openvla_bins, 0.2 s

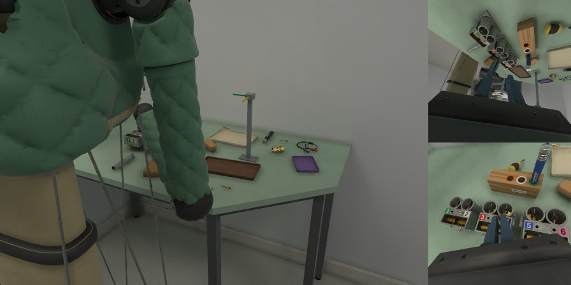R -250 -37 1499, 7 34 94, 100 3 -9, 7. L -311 -262 1606, 22 94 -27, 95 -14 28, 30. Base. Camera 658, -1 -92 -40

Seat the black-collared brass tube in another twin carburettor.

128 129 129 101 127 130 10 128 128 128 128 128 128 71 128 128 128
